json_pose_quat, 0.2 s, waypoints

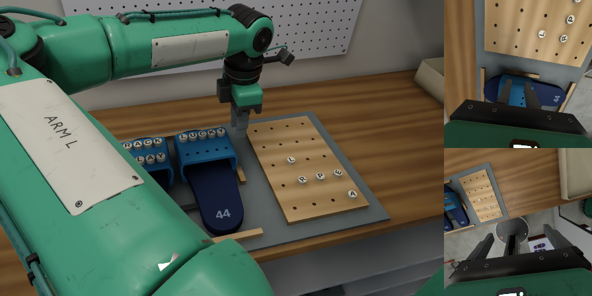R 488 -185 399, 0 0 -100, 0 -100 0, 110. L 600 176 112, 0 0 -100, -100 -9 0, 28. Camera 75 304 565, 71 -13 -69, -15 -99 3
{"right": {"position": [0.488, -0.185, 0.399], "rotation": [0.000, 1.000, -0.001, -0.001], "gripper": 0.110}, "left": {"position": [0.600, 0.176, 0.112], "rotation": [0.000, 0.740, -0.673, -0.001], "gripper": 0.028}}

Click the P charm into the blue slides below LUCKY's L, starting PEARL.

{"right": {"position": [0.489, -0.186, 0.399], "rotation": [0.000, 1.000, 0.000, -0.001]}, "left": {"position": [0.578, 0.132, 0.102], "rotation": [0.001, 0.740, -0.673, -0.001]}}
